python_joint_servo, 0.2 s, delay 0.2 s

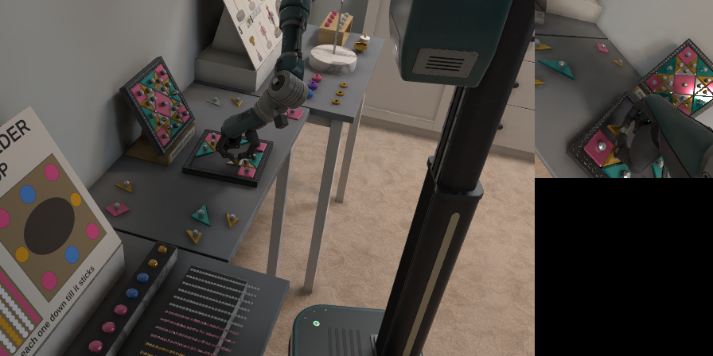R joints 62 46 -119 117 -1 -65 107, 403 -103 839, 5 1 -100, 100 8 5, 2, tips 18 34 106, 19 57 108, 7 44 65, -10 43 57, -22 41 52. Torso joints 827. Base. Camera 333 1042 1640, -1 -80 -60, -100 -5 8
arm.servo_j([1.075, 0.799, -2.081, 2.048, -0.024, -1.132, 1.865])
arm.gripper.move(0.002)
arm.move_thumb(0.018, 0.034, 0.106)
arm.move_index(0.019, 0.057, 0.108)
arm.move_middle(0.007, 0.044, 0.065)
arm.move_ring(-0.010, 0.043, 0.057)
arm.move_little(-0.022, 0.041, 0.052)
torso.move(0.827)
base.move(0.000, 0.000, 0.000)

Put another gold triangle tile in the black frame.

arm.servo_j([1.048, 0.786, -2.083, 2.002, -0.054, -1.090, 1.865])
arm.gripper.move(0.000)
arm.move_thumb(0.018, 0.036, 0.105)
arm.move_index(0.020, 0.053, 0.106)
arm.move_ring(-0.010, 0.042, 0.057)
arm.move_little(-0.021, 0.041, 0.052)
